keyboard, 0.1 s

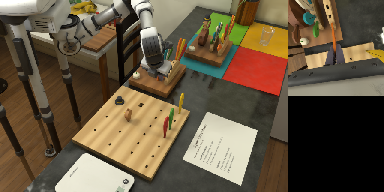R 77 711 878, 19 91 36, 88 0 -48, 5. Base. Camera 844, 1 68 73, 100 -2 0

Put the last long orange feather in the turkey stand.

> d1 f1 w1 x5
